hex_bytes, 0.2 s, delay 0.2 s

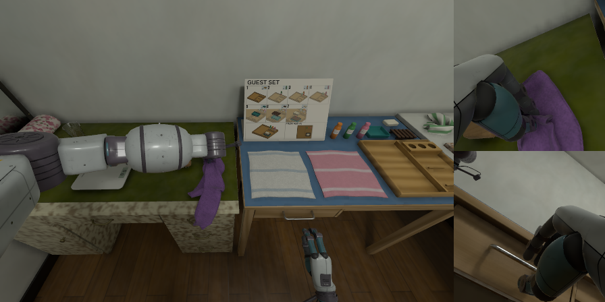R 311 739 250, -1 24 97, 0 -97 24, 26, tips 21 35 153, 30 81 154, 5 81 154. L -86 629 564, -4 100 8, 44 9 -89, 0, tips 19 -47 153, 30 -62 155, 5 -63 155. Base. Head 0 46. Camera 1396, 0 72 70, 100 0 0

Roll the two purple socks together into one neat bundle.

800800800800800800C7E8008008008008008008008008008047F97FE800800800FFF800800800800800800800800800800800800800800
